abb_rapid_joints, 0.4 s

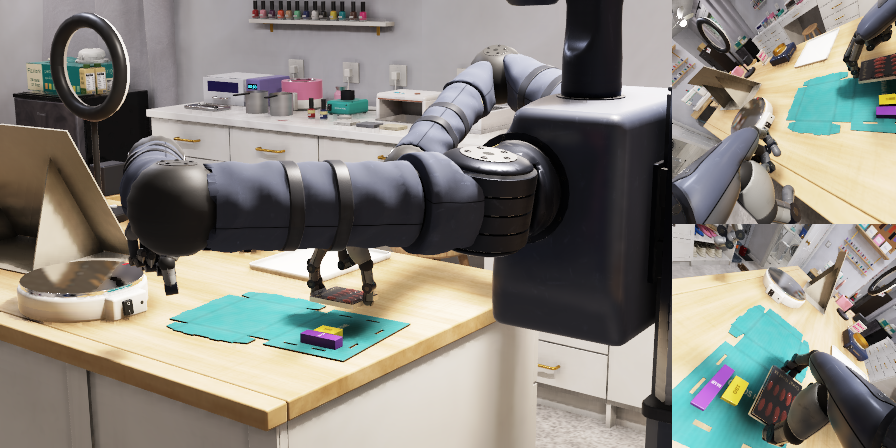R joints 105 25 -113 125 53 -76 106, 457 -41 56, 0 -1 -100, 100 4 0, 75, tips 15 2 125, 24 93 126, 6 92 125, -10 43 56, -22 42 51. L joints 98 60 -98 105 91 -51 4, 556 222 107, 0 0 -100, -76 66 0, 27, tips 16 -18 106, 16 -76 107, 6 -44 74, -10 -40 66, -22 -39 60. Torso joints 671. Base. Camera -500 1237 538, 59 -78 -23, -80 -60 -2
T_ROB_R: MoveAbsJ [104.8,25.5,-113.0,125.3,53.4,-76.2,106.3], vmax, fine, tool0;
T_ROB_R: g_MoveTo 75.4;
T_ROB_R: Set_thumb [14.8,2.1,124.7];
T_ROB_R: Set_index [23.9,92.5,125.6];
T_ROB_R: Set_middle [6.2,92.5,125.4];
T_ROB_R: Set_ring [-9.8,43.3,55.6];
T_ROB_R: Set_little [-21.7,41.7,50.9];
T_ROB_L: MoveAbsJ [98.0,60.1,-98.4,104.6,90.9,-50.6,4.1], vmax, fine, tool0;
T_ROB_L: g_MoveTo 27.3;
T_ROB_L: Set_thumb [15.8,-17.8,106.5];
T_ROB_L: Set_index [16.2,-76.4,107.1];
T_ROB_L: Set_middle [6.4,-43.9,74.3];
T_ROB_L: Set_ring [-9.8,-40.4,65.8];
T_ROB_L: Set_little [-21.5,-38.8,60.0];
Set_torso [670.5];
Set_base [0.0,0.0,0.0];

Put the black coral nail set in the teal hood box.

T_ROB_R: MoveAbsJ [102.7,24.8,-113.8,125.0,50.8,-75.3,106.9], vmax, fine, tool0;
T_ROB_R: g_MoveTo 60.6;
T_ROB_R: Set_thumb [15.2,15.5,124.9];
T_ROB_R: Set_index [23.2,86.5,126.0];
T_ROB_R: Set_middle [6.0,85.7,125.2];
T_ROB_R: Set_ring [-10.0,43.6,55.3];
T_ROB_R: Set_little [-21.1,41.3,51.4];
T_ROB_L: MoveAbsJ [98.0,60.1,-98.4,104.5,91.0,-50.6,4.0], vmax, fine, tool0;
T_ROB_L: g_MoveTo 27.0;
T_ROB_L: Set_thumb [15.8,-17.8,106.4];
T_ROB_L: Set_index [16.0,-76.4,107.0];
T_ROB_L: Set_middle [6.4,-44.0,74.3];
T_ROB_L: Set_ring [-9.8,-40.4,65.7];
T_ROB_L: Set_little [-21.3,-38.8,60.1];
